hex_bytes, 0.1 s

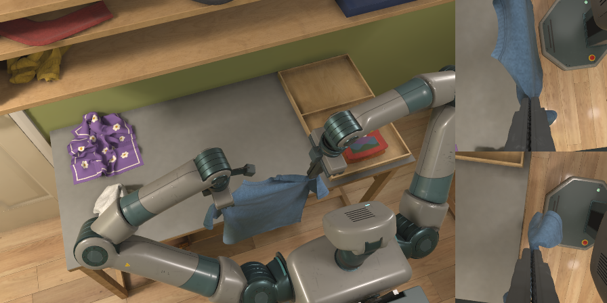R 246 1072 526, -10 99 3, 30 5 -95, 3. L -22 1071 440, 7 99 8, 31 6 -95, 2. Base. Camera 2191, -1 87 49, 100 1 0

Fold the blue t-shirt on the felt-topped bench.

8137ED8D17D87FC7F7FC77ED7E98CF7E3809808FDD800800800
